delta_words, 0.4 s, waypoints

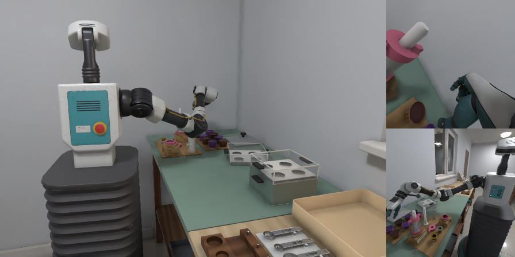R 36 374 1771, 7 92 39, -61 -27 75, 45, tips 15 5 124, 15 88 126, 6 44 75, -10 41 66, -21 39 60. Base. Camera 521, 0 25 97, 100 1 0

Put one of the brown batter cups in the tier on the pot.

R left 7 down 78 near 3 tipnear 1 ccw 22 tipright 11 close 1t500501500i500499500m500500500r500500500l500500500 B500500500
